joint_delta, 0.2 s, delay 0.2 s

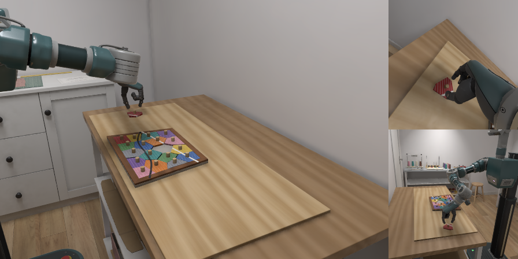R joints 74 -2 -96 89 37 -87 94, 502 200 55, 1 0 -100, 100 1 1, 22, tips 15 21 125, 15 72 126, 6 44 74, -10 40 66, -21 39 60. Torso joints 677. Base. Camera 169 -1063 460, 41 83 -38, 90 -44 -1

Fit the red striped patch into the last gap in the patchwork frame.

R475502501489480513496486t500509500i500488500m500500500r500500499l500500500
